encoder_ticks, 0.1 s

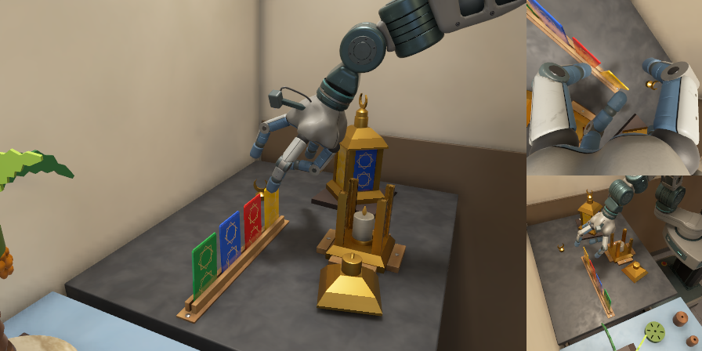R joints 57 -76 12 108 10 34 101, 611 -37 133, 46 1 -89, 0 -100 -1, 156, tips 0 -62 157, 72 0 158, 0 112 147, 13 0 135. Torso joints 492. Base. Camera 332 645 414, 41 -84 -36, -90 -44 1
2698,1187,2180,3273,2159,2433,3199,156,0,-62,157,72,0,158,0,112,147,13,0,135,492,0,0,2048

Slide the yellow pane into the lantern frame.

2693,1193,2208,3274,2164,2385,3198,155,0,-62,157,72,0,158,0,112,147,13,0,135,492,0,0,2048
